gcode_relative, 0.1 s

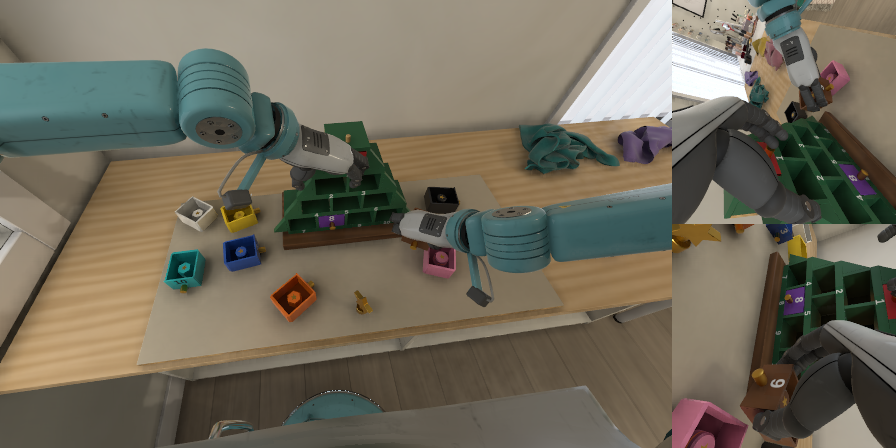R 438 -211 858, 41 -28 -87, 56 83 -1, 53, tips 15 12 125, 21 80 126, 4 81 126. L 480 -30 988, 39 -2 -92, 0 100 -2, 76, tips 15 -1 124, 21 -92 126, 4 -92 125. Base. Camera 158 -8 1311, 58 -7 -81, -12 -99 0

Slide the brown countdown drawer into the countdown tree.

T1 G91 G1 X-2.7 Y20.4 Z-0.3 A0.1 B-0.1 C7.0 S38.5
T2 G91 G1 X-2.9 Y-0.3 Z0.1 A0.0 B0.0 C0.0 S76.3
